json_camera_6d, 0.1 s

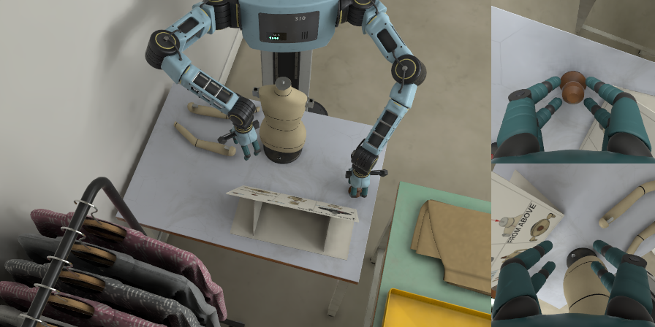R 1 -57 1796, 6 45 89, -47 -77 42, 57, tips 18 -37 131, 19 36 131, -19 36 131, -19 -37 131. L 398 86 1903, 6 45 89, -1 89 -46, 34, tips 19 25 131, 19 -25 131, -19 -25 131, -19 25 131. Base. Camera 2531, -6 -46 -89
{"right": {"position": [0.001, -0.057, 1.796], "rotation": [-0.880, 0.444, -0.170, -0.472, -0.774, 0.422], "gripper": 0.057, "thumb": [0.018, -0.037, 0.131], "index": [0.019, 0.036, 0.131], "middle": [-0.019, 0.036, 0.131], "ring": [-0.019, -0.037, 0.131]}, "left": {"position": [0.398, 0.086, 1.903], "rotation": [0.998, -0.023, -0.059, -0.007, 0.890, -0.455], "gripper": 0.034, "thumb": [0.019, 0.025, 0.131], "index": [0.019, -0.025, 0.131], "middle": [-0.019, -0.025, 0.131], "ring": [-0.019, 0.025, 0.131]}, "base": [0.000, 0.000, 0.000]}

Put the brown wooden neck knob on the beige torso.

{"right": {"position": [0.001, -0.057, 1.796], "rotation": [-0.880, 0.444, -0.170, -0.472, -0.774, 0.422], "gripper": 0.057, "thumb": [0.019, -0.037, 0.131], "index": [0.019, 0.037, 0.131], "middle": [-0.019, 0.036, 0.131], "ring": [-0.019, -0.037, 0.131]}, "left": {"position": [0.398, 0.086, 1.903], "rotation": [0.998, -0.022, -0.058, -0.007, 0.890, -0.456], "gripper": 0.023, "thumb": [0.019, 0.020, 0.131], "index": [0.019, -0.019, 0.131], "middle": [-0.019, -0.019, 0.131], "ring": [-0.019, 0.019, 0.131]}, "base": [0.000, 0.000, 0.000]}
